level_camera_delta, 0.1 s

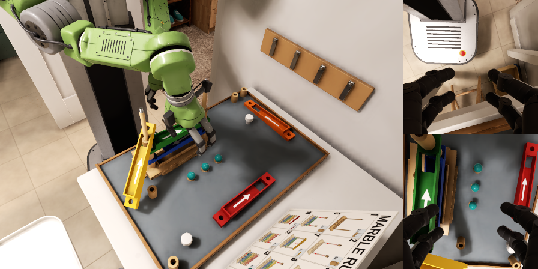R 1 507 418, 17 98 7, 74 -8 -67, 82, tips 19 -50 146, 18 48 147, -18 46 146, -18 -48 147. L -110 650 706, -3 100 8, 95 1 31, 44, tips 18 30 147, 18 -30 147, -18 -30 147, -18 30 146. Base. Camera 1446, 4 76 65, 100 -6 0

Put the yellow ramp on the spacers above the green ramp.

R501492468506488488485t500505500i500488500m500488500r500512500 L500500500500500500499t500500500i500500500m500500500r500500500 B500500500
